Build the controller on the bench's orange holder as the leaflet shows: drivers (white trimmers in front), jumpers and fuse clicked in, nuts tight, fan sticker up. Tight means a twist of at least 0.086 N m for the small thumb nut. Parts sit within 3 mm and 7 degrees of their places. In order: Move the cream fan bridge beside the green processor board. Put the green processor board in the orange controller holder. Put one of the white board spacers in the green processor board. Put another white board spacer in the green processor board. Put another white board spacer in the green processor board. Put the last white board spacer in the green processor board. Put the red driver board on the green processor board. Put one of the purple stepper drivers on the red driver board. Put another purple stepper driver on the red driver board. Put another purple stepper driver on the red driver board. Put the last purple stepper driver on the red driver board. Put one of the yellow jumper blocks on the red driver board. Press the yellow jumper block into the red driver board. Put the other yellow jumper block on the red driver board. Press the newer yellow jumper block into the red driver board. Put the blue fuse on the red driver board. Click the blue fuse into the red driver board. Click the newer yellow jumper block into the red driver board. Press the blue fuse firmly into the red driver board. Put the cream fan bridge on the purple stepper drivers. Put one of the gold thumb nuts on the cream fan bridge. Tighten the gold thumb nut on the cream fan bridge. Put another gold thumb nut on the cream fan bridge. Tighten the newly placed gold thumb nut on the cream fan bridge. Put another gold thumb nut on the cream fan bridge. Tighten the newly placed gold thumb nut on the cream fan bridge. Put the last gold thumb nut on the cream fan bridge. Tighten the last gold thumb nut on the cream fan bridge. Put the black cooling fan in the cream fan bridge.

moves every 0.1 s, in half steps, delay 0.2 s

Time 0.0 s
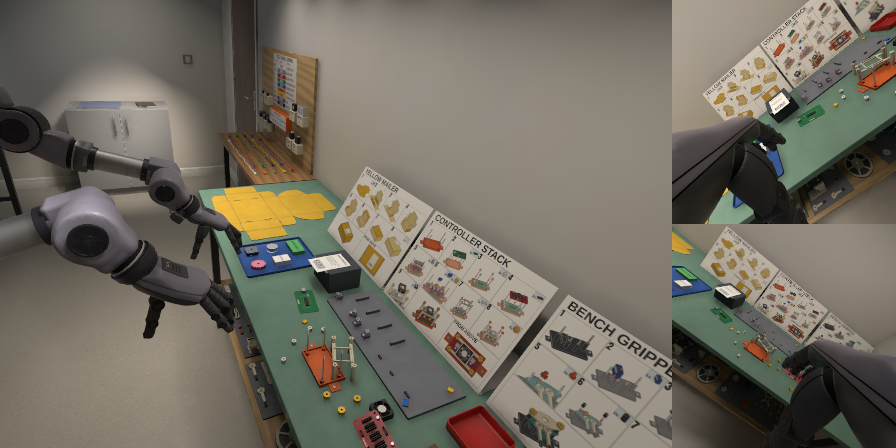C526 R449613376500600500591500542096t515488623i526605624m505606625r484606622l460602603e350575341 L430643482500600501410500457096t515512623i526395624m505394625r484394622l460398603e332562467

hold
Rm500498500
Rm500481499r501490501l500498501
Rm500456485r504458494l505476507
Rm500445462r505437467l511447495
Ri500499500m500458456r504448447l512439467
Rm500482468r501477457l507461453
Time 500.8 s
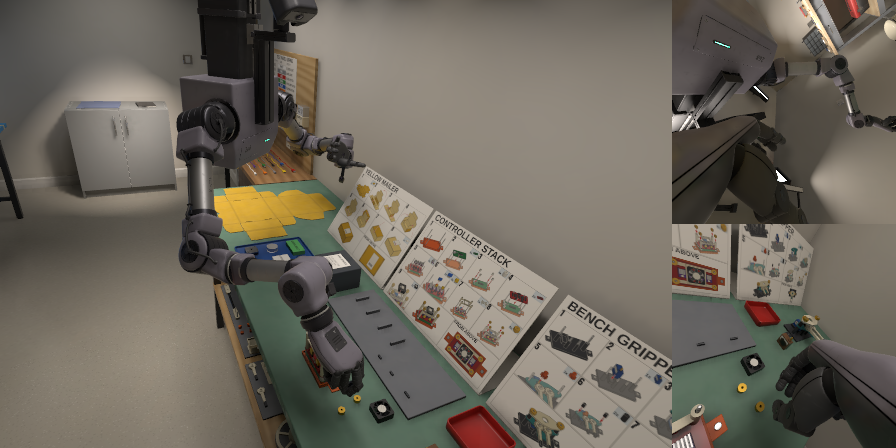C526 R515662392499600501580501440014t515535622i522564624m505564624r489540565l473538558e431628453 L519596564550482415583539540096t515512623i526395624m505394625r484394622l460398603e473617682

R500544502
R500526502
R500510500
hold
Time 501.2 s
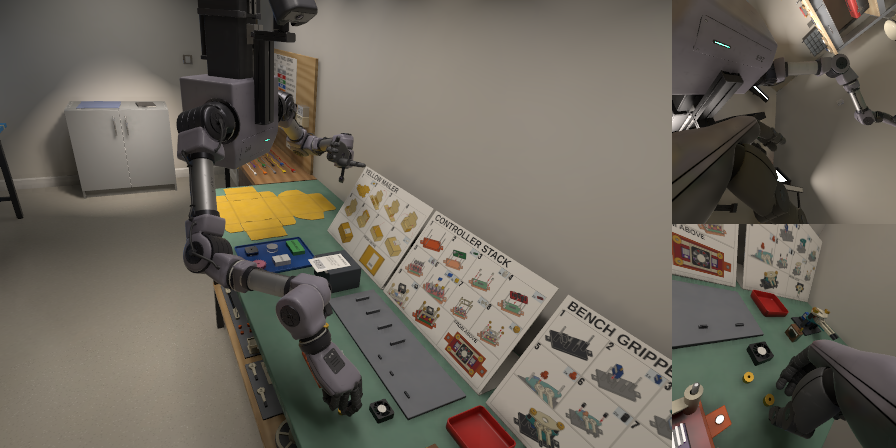C526 R515673391500600501581501442023t515528624i522566625m505566625r489540566l473538559e433629456 L519596564550482415583539540096t515512623i526395624m505394625r484394622l460398603e473618682

R500500500
hold
R502502500
R506512501498500500500
R511522505
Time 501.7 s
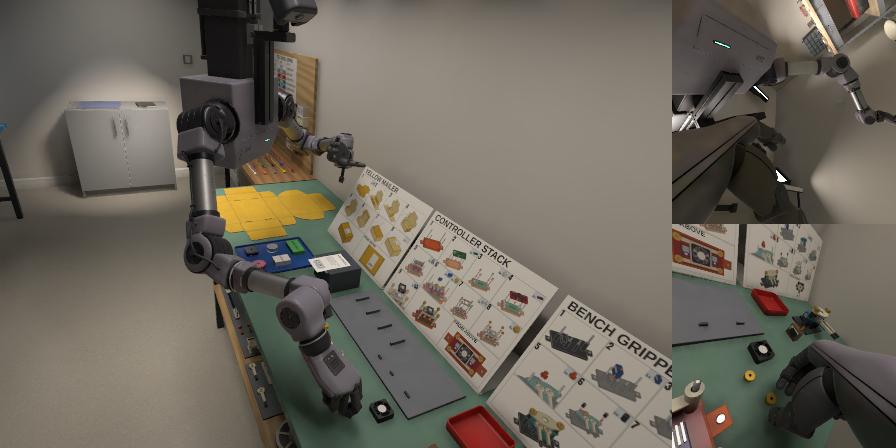C526 R515674391500600501581501442024t515528625i522566625m505566625r489540566l473538559e433630456 L519596564550482415583539540096t515512623i526395624m505394625r484394622l460398603e473618682

R509524507
R507518505t500503500i500499500m500498500
R500512502t500506500i500496500m500495500
R500506502m500495500
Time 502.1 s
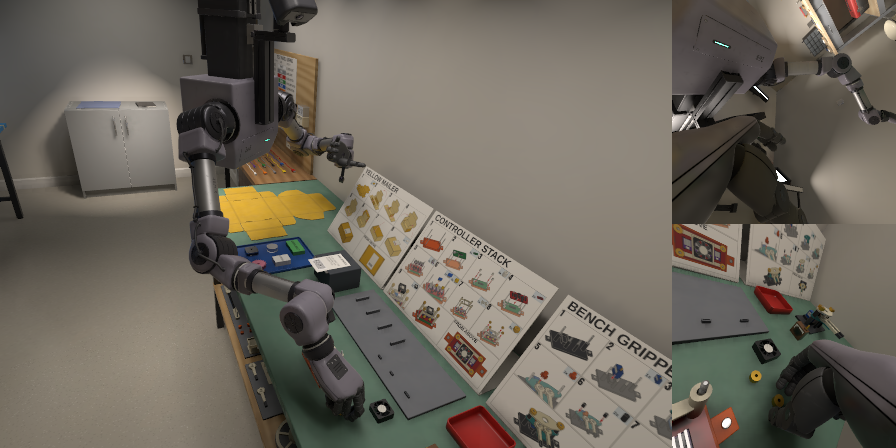C526 R517678392500600500581500442024t515528625i522566625m505566625r489540566l473538559e435630458 L519596564550482415583539540096t515512623i526395624m505394625r484394622l460398603e473618682

R500504500t500505500i500496500m500495500
Rt500505500i500496500m500495500
Rt500505500i500496500m500495500
Rt499500500i500496500m500499500
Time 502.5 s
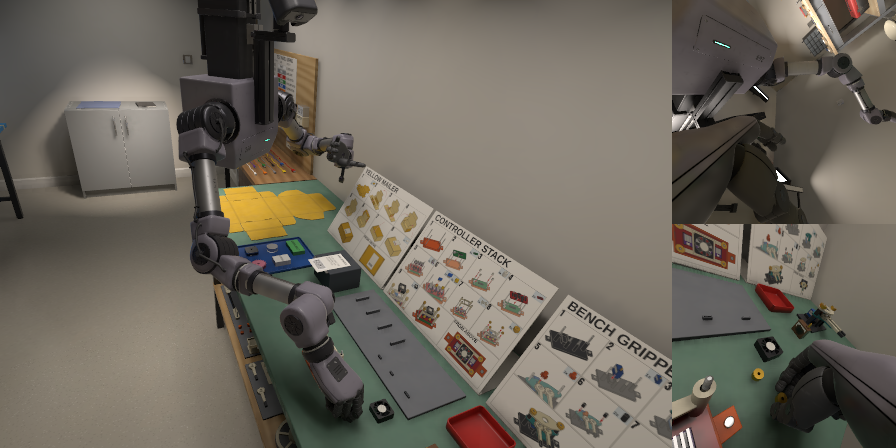C526 R517679392500600500581500442013t515534625i522562625m505561625r489540566l473538559e435631459 L519596564550482415583539540096t515512623i526395624m505394625r484394622l460398603e473618682

Ri500495500m500500499
R500492502t500505499i500499500m500497499
R500478502t501510497i500499499m500495498r500500499l500500499
R500458502500492500500t502513496i500499499m500494498r500500497l500500497
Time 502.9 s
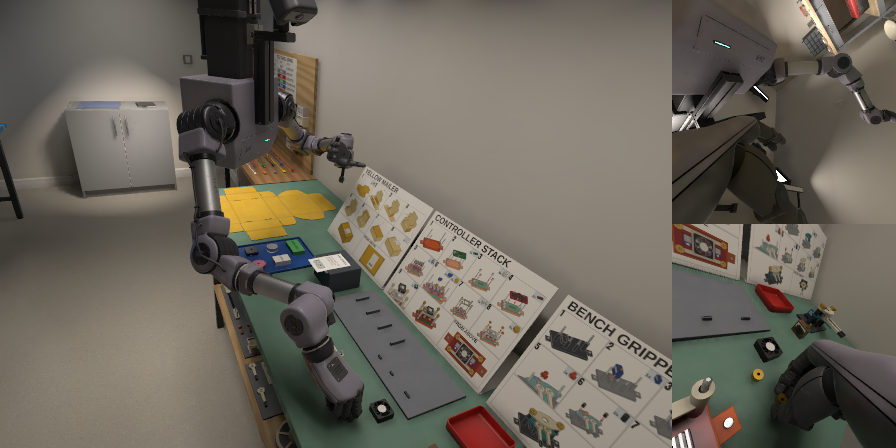C526 R517679392500600500581500442011t515533625i521558626m505560626r489540566l473538559e436631459 L519596564550482415583539540096t515512623i526395624m505394625r484394622l460398603e473618682

R499440506500482500500t501511497i500497499
R497430512500468500500m500493497r500500497
R498428520502454500500t501510497i500495498r500500497l500500498
R499434526502444500500t501512496i500495498m500492497l500500498
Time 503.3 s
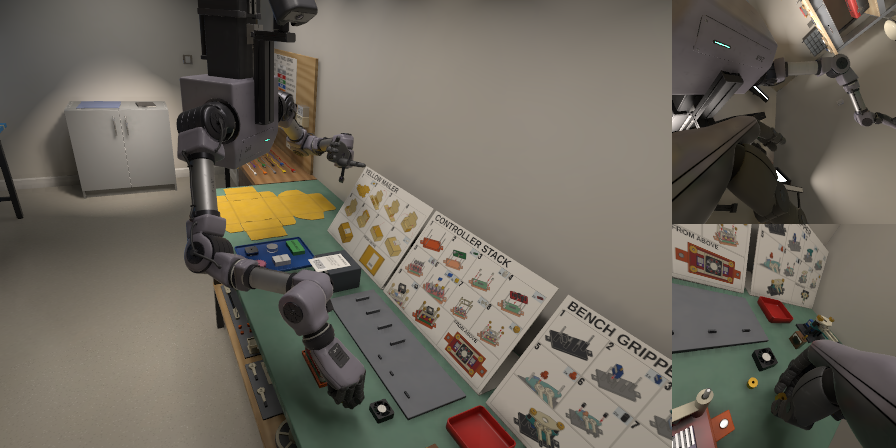C526 R517669393500600500586500449008t516536625i522559625m505560626r489540563l473538557e433629456 L519596564550482415583539540096t515512623i526395624m505394625r484394622l460398603e473618682

R499446528502438500500i500495498r500500497l500500498
R500464530502434500500r500501497l500501498
R500480530502434500500l500501498
R499492528502434500500
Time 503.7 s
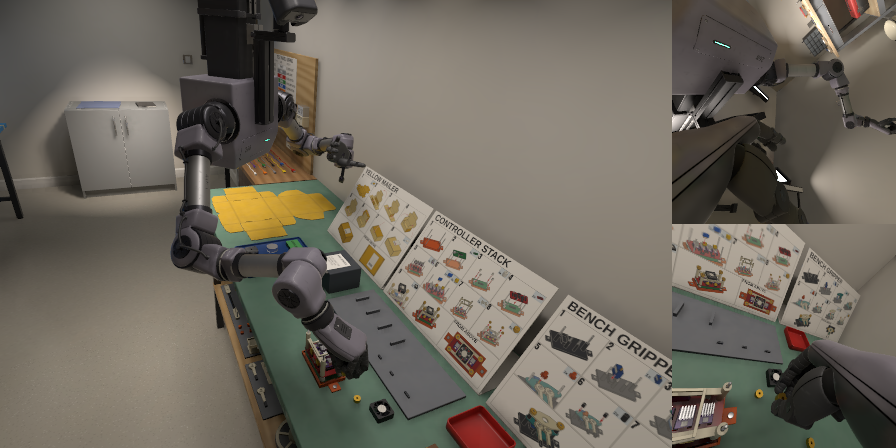C526 R517656399500600500599500490007t516537625i521559625m505559626r489540560l473538554e429623448 L519596564550482415583539540096t515512623i526395624m505394625r484394622l460398603e473618682

R499498528502434500500r500501498l500501498
R500500530502434500500
R500500530500434500500
R500500530500434500500m500492496r500501499l500501499
